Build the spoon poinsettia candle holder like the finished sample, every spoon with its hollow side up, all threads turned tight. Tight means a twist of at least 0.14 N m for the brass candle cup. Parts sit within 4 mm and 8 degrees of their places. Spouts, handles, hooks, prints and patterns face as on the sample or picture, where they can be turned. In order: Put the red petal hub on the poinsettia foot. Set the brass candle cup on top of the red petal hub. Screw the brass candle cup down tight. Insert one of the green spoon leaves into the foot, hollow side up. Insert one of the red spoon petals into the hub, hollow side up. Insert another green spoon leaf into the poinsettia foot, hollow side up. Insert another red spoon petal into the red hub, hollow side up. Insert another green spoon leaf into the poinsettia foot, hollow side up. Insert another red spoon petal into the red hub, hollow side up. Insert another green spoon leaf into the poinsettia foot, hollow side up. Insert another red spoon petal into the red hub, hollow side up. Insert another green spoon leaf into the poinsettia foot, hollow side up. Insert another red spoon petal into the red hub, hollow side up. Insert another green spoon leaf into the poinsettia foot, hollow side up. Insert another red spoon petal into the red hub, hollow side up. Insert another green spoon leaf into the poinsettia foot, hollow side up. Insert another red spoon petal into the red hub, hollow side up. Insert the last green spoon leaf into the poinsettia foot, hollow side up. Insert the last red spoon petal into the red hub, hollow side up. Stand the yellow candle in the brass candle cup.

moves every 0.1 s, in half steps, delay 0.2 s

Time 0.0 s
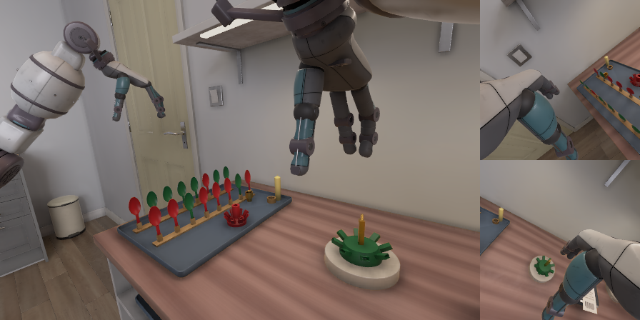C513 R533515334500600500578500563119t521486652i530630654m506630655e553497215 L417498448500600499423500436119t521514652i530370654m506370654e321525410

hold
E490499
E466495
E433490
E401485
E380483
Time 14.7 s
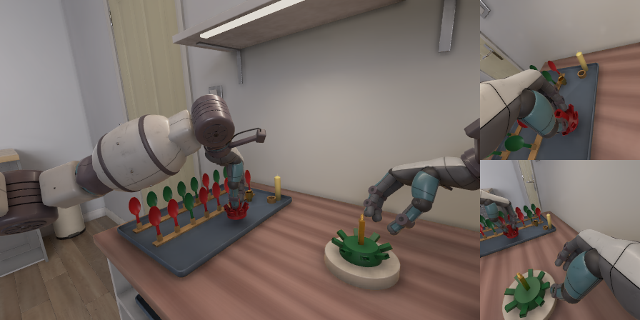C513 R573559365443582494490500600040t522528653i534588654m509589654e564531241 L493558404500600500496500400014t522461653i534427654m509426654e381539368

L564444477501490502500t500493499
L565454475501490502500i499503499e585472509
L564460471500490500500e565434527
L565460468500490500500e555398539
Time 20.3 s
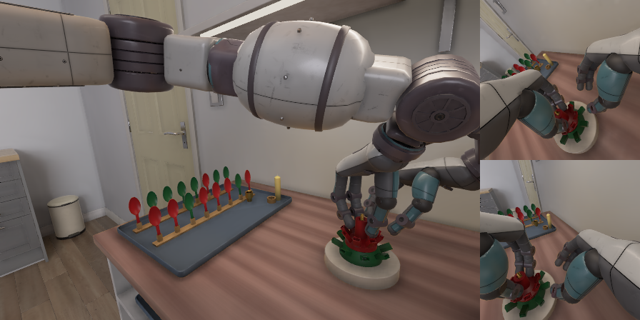C513 R573559365443582494490500600040t522528653i534588654m509589654e565530241 L555554355500600500534500406019t521463653i534424654m510424655e459472362

Lt500508500i500490500m500490500
Lt500508500
Lt500508500i500495500m499494500
Lt500503500i500496501
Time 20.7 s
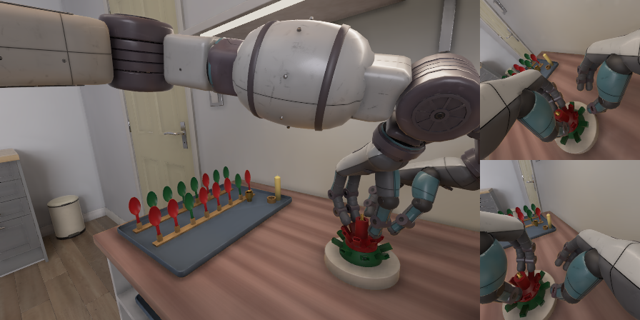C513 R573559365443582494490500600040t522528653i534588654m509589654e565530241 L555554355500600500534500406037t522470653i534413654m509412654e459472362

Li500496501
Lt500499500m500499501
Li500495501m500501501
Lt500499500
Li500498500m501502500
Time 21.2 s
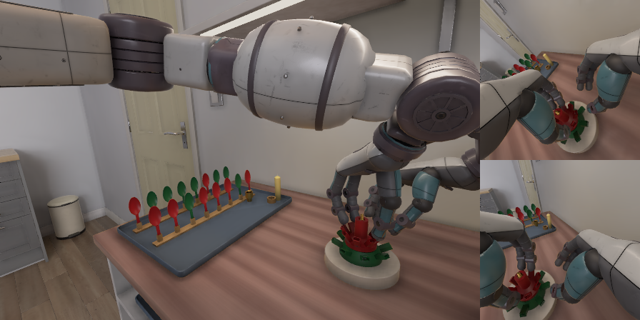C513 R573559365443582494490500600040t522528653i534588654m509589654e565530240 L555553355500600500534500406046t521475653i533410655m509408655e459472362

Li500502499
hold
L500492500e498492501
L500476500e494482502
L501460502499502498500e494472502
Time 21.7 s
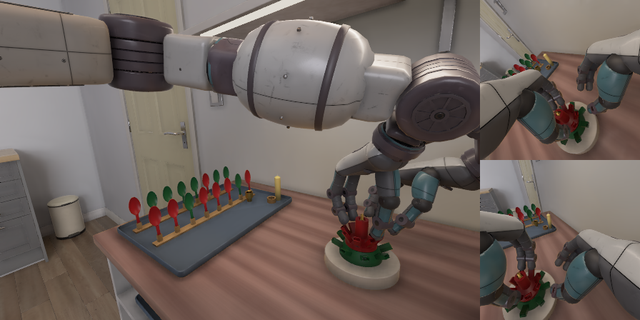C513 R573559365443582494490500600040t522528653i534588654m509589654e565530241 L555554355500600500534500406045t522475653i533409654m509410654e459472362

L499454503498506501500
L488452516498512501500
L474452542500520500500
L456458571500530500500e415464544
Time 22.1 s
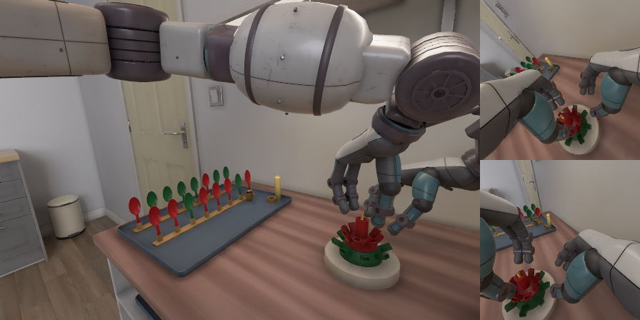C513 R573559365443582494490500600040t522528653i534588654m509589654e565530241 L555545356500600499531499405045t521475653i533409654m510410654e455466363

L442468594500538500500e391466552
L434478607500542500500e375478555
L430488611499542498500e367494551
L430494611499542498500e369502542
